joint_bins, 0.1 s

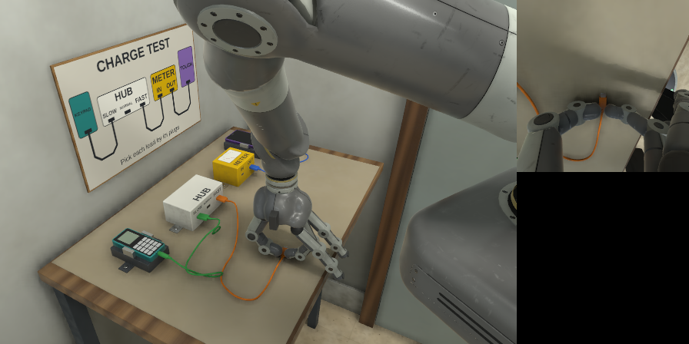R joints -69 64 -51 126 70 52 81, 426 140 5, -4 -3 -100, -75 -66 5, 4, tips 0 -15 158, 30 119 162, 0 13 160, -30 118 162. Torso joints 849. Base. Camera -57 481 591, 73 -42 -54, -51 -86 0

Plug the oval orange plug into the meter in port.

127 127 127 129 126 129 129 0 128 128 128 128 127 129 128 127 128 128 127 129 128 128 128 128
